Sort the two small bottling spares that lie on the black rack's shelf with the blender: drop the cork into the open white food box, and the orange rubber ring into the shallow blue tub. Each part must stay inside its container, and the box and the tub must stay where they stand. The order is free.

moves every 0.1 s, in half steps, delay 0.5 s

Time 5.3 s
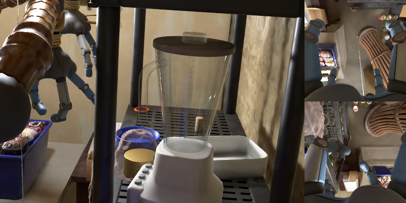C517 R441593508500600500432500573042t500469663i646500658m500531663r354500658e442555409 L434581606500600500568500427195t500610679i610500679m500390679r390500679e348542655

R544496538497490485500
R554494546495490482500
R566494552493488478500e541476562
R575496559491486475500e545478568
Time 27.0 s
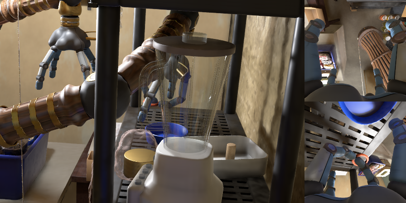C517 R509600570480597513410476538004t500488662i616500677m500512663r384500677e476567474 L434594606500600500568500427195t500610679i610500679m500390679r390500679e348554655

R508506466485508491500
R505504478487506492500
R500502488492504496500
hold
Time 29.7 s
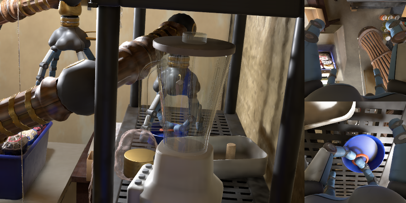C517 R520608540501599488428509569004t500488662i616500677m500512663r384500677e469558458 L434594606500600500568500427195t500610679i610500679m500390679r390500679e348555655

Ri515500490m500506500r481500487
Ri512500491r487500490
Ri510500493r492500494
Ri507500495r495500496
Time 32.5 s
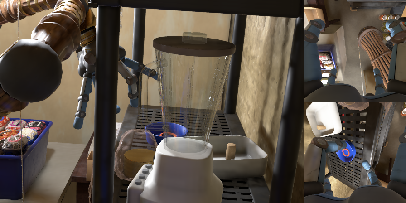C517 R486587528551585487444544570070t500455678i646500657m500545678r354500658e449546434 L434594606500600500568500427195t500610679i610500679m500390679r390500679e348555655

hold
R496498501
hold
hold
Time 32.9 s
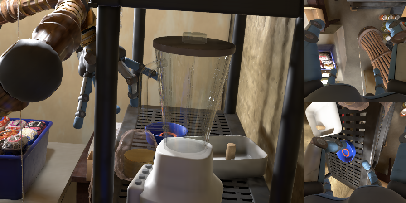C517 R486588528550585487443544570070t500455677i646500657m500545678r354500658e449546434 L434594606500600500568500427195t500610679i610500679m500390679r390500679e348555655

hold
hold
hold
hold
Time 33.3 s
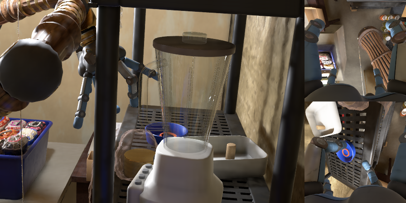C517 R486587528550585487443544570070t500455677i646500657m500545678r354500658e449545434 L434594606500600500568500427195t500610679i610500679m500390679r390500679e348555655

hold
hold
hold
hold
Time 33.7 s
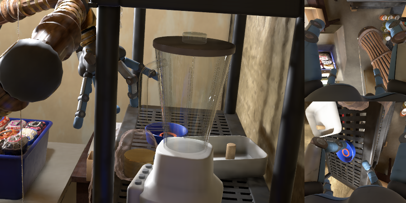C517 R486588528550585487443544570070t500455677i646500657m500545678r354500658e449545434 L434594606500600500568500427195t500610679i610500679m500390679r390500679e348555655

done
